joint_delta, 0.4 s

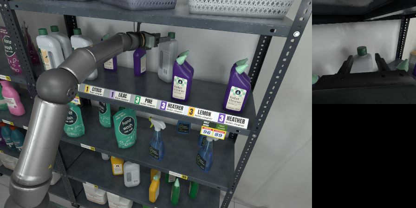R joints 27 23 30 71 -99 32 89, 756 -187 1014, 85 -53 -3, -53 -85 -1, 62. Torso joints 556. Base. Camera -143 -458 1240, 80 26 -54, 33 -94 3

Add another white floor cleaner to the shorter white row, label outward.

R496504498499481490509500 B500500500
